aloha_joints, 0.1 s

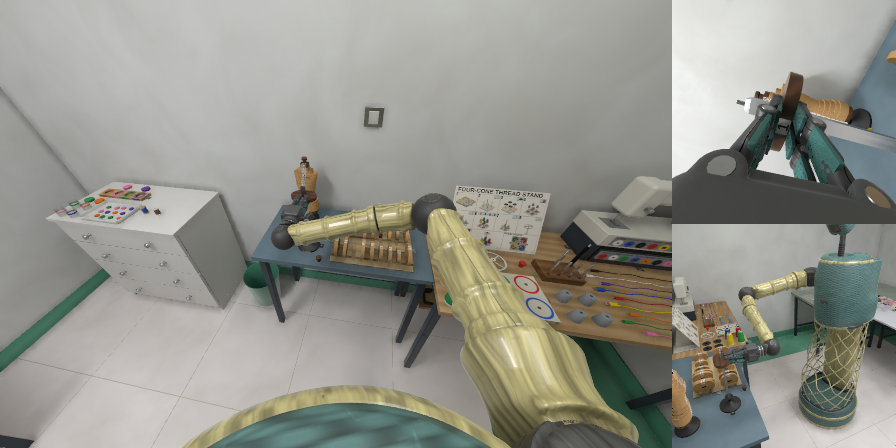R joints 84 20 73 93 -6 95 19, 937 -17 287, 94 -35 0, 0 0 -100, 16. Torso joints 722. Base. Head -10 40. Camera 134 -15 822, 75 -14 -64, -18 -98 0
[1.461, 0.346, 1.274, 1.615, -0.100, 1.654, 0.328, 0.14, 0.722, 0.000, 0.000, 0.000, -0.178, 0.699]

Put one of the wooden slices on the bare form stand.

[1.401, 0.326, 1.245, 1.563, -0.144, 1.643, 0.376, 0.00, 0.723, 0.000, 0.000, 0.000, -0.178, 0.699]
